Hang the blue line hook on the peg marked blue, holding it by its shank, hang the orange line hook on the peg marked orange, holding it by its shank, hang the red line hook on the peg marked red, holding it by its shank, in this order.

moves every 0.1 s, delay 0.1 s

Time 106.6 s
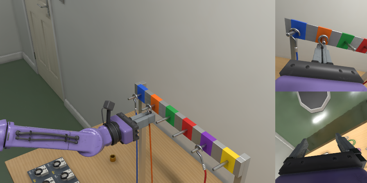C532 R432726321500600500482500598094e438634246 L515648456583500556556495418007e393624397

hold
hold
hold
L500500500500500500525
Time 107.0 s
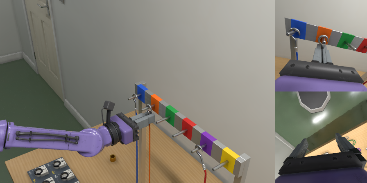C532 R432726321500600500482500598094e438634246 L515648456583500556556494418007e394624397

hold
hold
hold
L498500498
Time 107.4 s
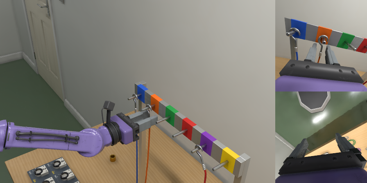C532 R432726321500600500482500598094e438634246 L515648456583500556556494417032e394625397

L490499493
L481499486e483484497
L472499476499500499500e476477494
L471499467498500498500e475475490
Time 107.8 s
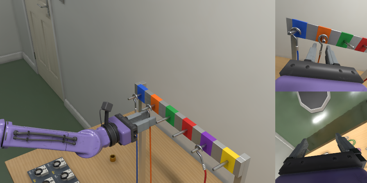C532 R432726321500600500482500598094e438634246 L511648454583500556556494418032e389620397

L487499456494500496500e488480484
L507499449491500495500e505488478
L525500444489500493500e519496474
L534501442488500493500e527501472
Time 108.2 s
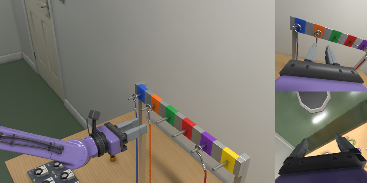C532 R432726321500600500482500598094e438634246 L507647442583499556556488418032e386616393

L537501441488500492500e529505472
L537499441487500492500e530508472
L536499442487500492500e530511472
L536499443487500492500e529514472
